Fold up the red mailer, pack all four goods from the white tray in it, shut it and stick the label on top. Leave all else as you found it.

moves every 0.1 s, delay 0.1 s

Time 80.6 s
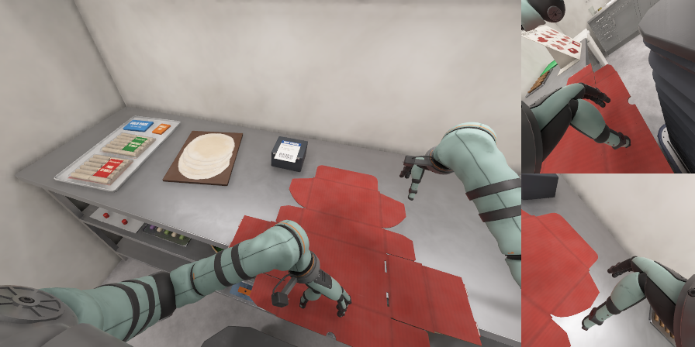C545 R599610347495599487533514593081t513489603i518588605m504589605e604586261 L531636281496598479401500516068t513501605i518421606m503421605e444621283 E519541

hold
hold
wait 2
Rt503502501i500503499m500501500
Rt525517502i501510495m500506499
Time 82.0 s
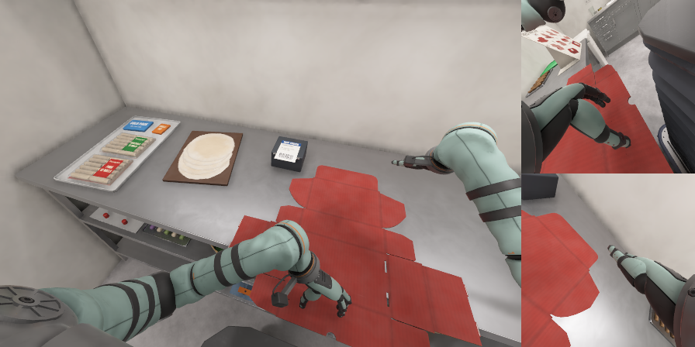C545 R599610347495599487533514593025t552585563i522619584m504626589e604586261 L531636281496598479401500516068t513501605i518421606m503421605e444621283 E519541

Rt501497503i498458507m500455509
Rt503496503i498462496m500455502
Rt503497501m500469494
hold
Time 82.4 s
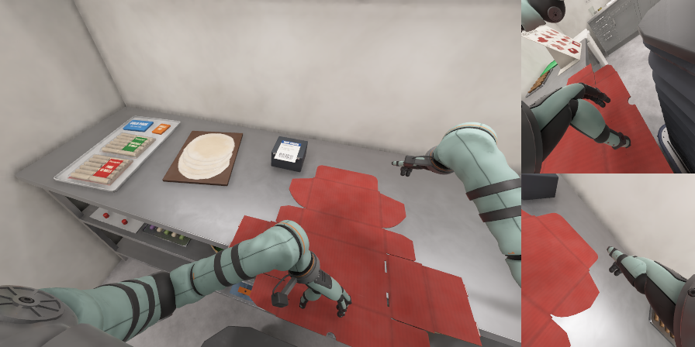C545 R599610347495599487533514593000t553582567i520573592m504580598e604586261 L531636281496598479401500516068t513501605i518421606m503421605e444621283 E519541

Rt501499500i500497498
hold
Rt505489506
Rt504489506
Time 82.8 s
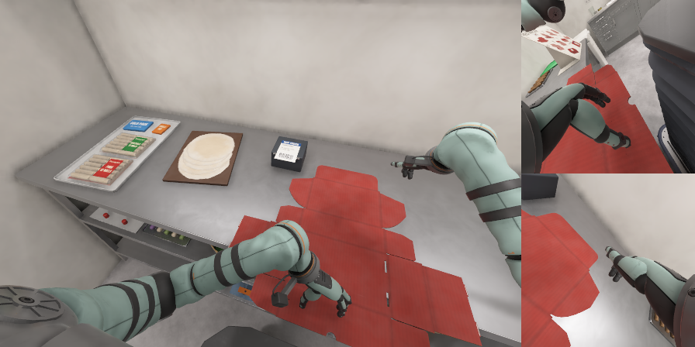C545 R599610347495599487533514593000t554580567i519568588m504571594e604586261 L531636281496598479401500516068t513501605i518421606m503421605e444621283 E519541

Rt511484507
Rt523467507
Rt523465505
Rt517461504
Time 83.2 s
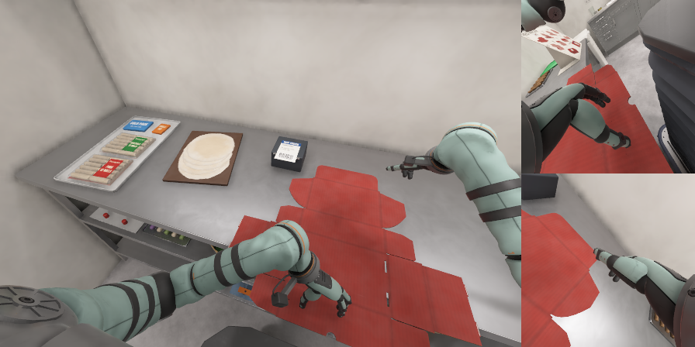C545 R599610347495599487533514593006t575551577i519568588m504571594e604586261 L531636281496598479401500516068t513501605i518421606m503421605e444621283 E519541

Rt506460503
Rt501462501
Rt499463497
Rt496465494
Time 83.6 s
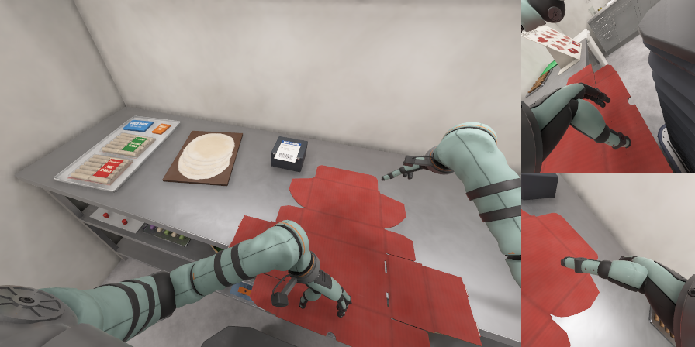C545 R599610347495599487533514593045t581512580i519568588m504571594e604586261 L531636281496598479401500516068t513501605i518421606m503421605e444621283 E519541

Rt493472495
Rt491481499
Rt486488505
Rt483493509
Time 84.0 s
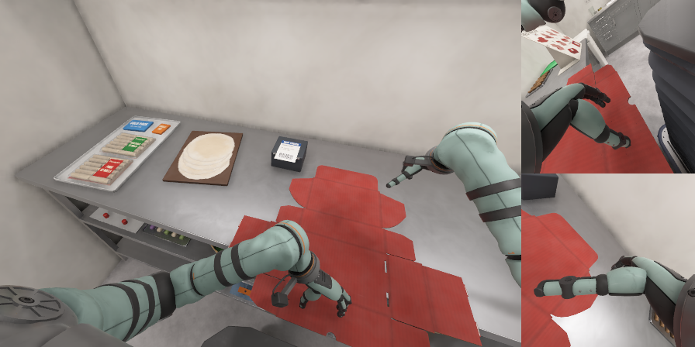C545 R599610347495599487533514593078t572479577i519568588m504571594e604586261 L531636281496598479401500516068t513501605i518421606m503421605e444621283 E519541

Rt483495509
R498497499t482497509
Rt479498509
Rt478498508
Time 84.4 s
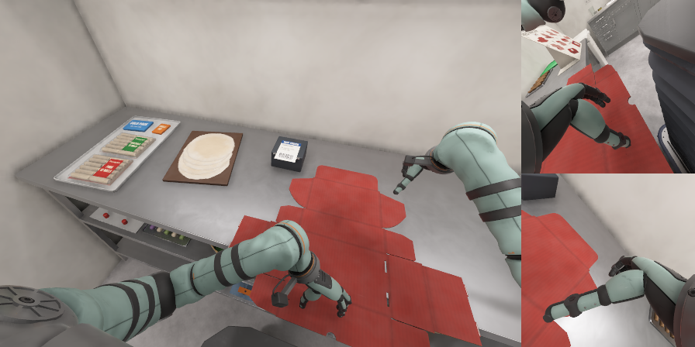C545 R599610347495599487533514593081t550474589i519568588m504571594e604586261 L531636281496598479401500516068t513501605i518421606m503421605e444621283 E519541

Rt478499506
Rt480499503
R500499500t481497500 L500500500
R505501511498500500500t484499500 L504507499
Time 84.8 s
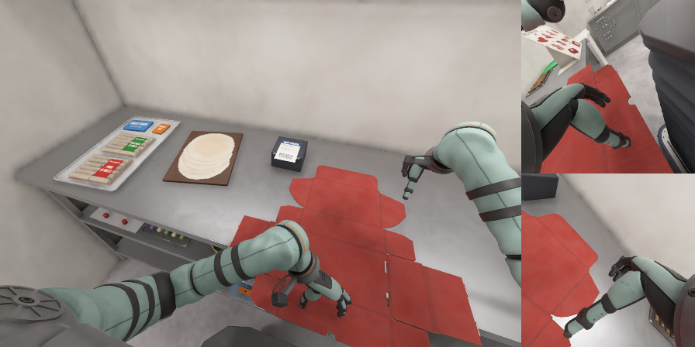C545 R599610347495599487533514593081t524474596i519568588m504571594e604586262 L531636281496598479401500516068t513501605i518421606m503421605e444621283 E519541

R511504525496500501500t490500500 L508515498
R514506531496500502500 L506516498
R514508530497500501500 L502512499e499500500
R508516518498500500500 L500509500e496498505
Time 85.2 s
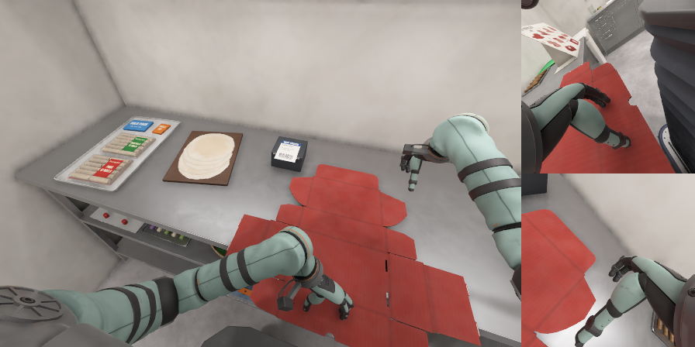C545 R604613358493598481533520592081t515474596i519568588m504571594e599579270 L534642280496598479401500516067t513501605i518421606m504422605e445622281 E519541

R502527505 L500508501e497498505
R500533499 L500505500e498499503
R500534497 Lm500498501e499499502
R499531495
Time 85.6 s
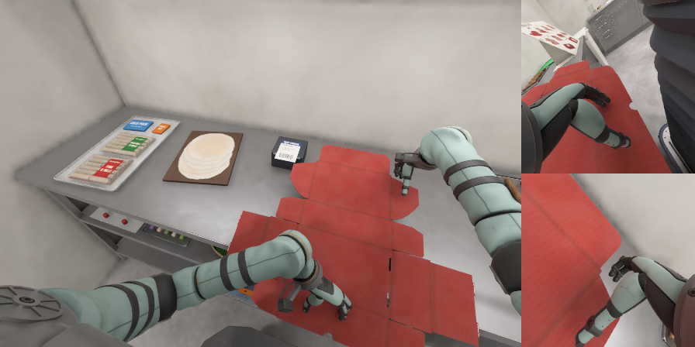C545 R606625361493598479533522592081t514474596i519568588m504571594e593577275 L534645281496598479401500516068t513501605i518421606m504421605e444621282 E519541

R497528492
R494518486 L499500499m499498500
R493505480 Lm499497500
R495493482t502500499
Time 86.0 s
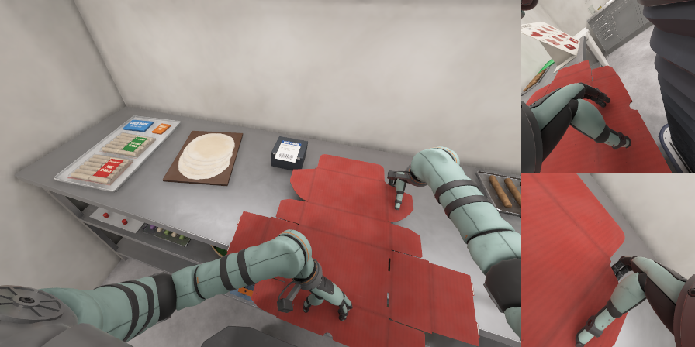C545 R604636357493598480533521592081t514474596i519568588m504571594e593584271 L534645281497598479401500516068t513501605i518421606m504421605e444621282 E519541

R497486490t504500499 L500500499
R499488496 L500494499
Rt504499500 L499488499501500500500m499498500
R499498499t499500501 L500486500504500500500
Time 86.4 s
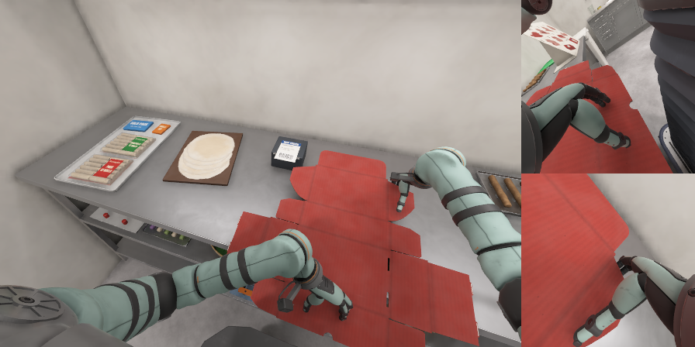C545 R603632353493598480533521592081t518474595i519568588m504571594e597587266 L534643281497598480401500516069t513501605i518421606m503419605e444621284 E519541

Rt496500501 L502485502509500499500m500501500
L503487505517501497500
L505489507525501496500
L506491509528500495500e504503494
